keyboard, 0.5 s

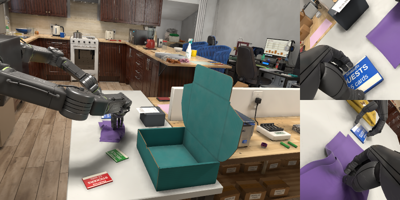R -135 509 1041, 0 100 1, -28 -1 96, 0, tips 13 37 103, 18 49 105, 4 47 105, -11 44 102, -23 46 92. L -210 498 1219, 3 100 0, -98 3 -22, 48, tips 12 -9 105, 18 -70 105, 3 -70 105, -11 -70 103, -23 -72 92. Base. Camera 1302, 3 31 95, 100 -9 0

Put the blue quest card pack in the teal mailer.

L> d5 s1 e1 z17 thumb 0 6 0 index 0 -5 0 middle 0 -6 0 ring 0 -5 0 little -1 -7 -2
